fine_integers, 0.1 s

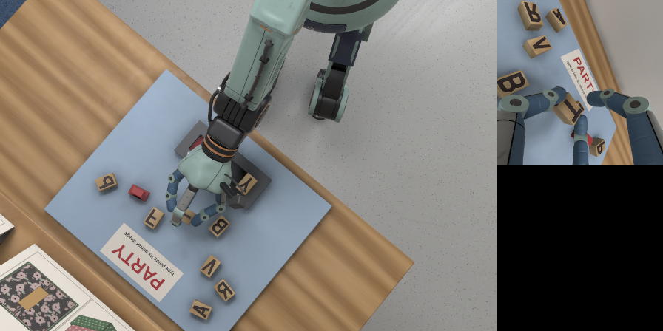R 517 -102 97, 80 -19 -57, 7 -91 41, 32, tips 0 -28 146, 16 9 144, -22 14 146. Base. Camera 533 34 1386, -11 -4 -99, -33 95 0
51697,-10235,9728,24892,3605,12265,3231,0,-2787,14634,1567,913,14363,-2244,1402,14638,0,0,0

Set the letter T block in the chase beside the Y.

50609,-9408,9788,25008,5869,12912,1711,0,-2211,14457,1601,923,14331,-1730,711,14388,3,2,0
